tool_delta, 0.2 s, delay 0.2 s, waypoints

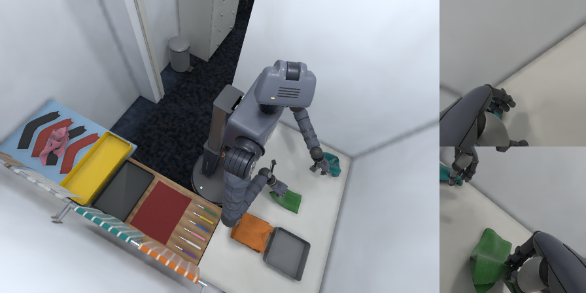R 515 1186 209, 23 97 -12, 86 -26 -45, 1, tips 13 37 124, 22 52 126, 4 53 128, -13 47 122, -28 49 110. L 801 1198 342, 8 100 -4, -92 8 39, 60, tips 15 -9 124, 21 -84 125, 4 -84 125, -12 -85 121, -27 -87 109. Base. Camera 2085, 11 92 38, 99 -12 0

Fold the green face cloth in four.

R505522454502501500499t510544473i496473485m501481489r500501500l500500500 L500500500500500501499t500499500i500500500m500501500l500500500 B500500500
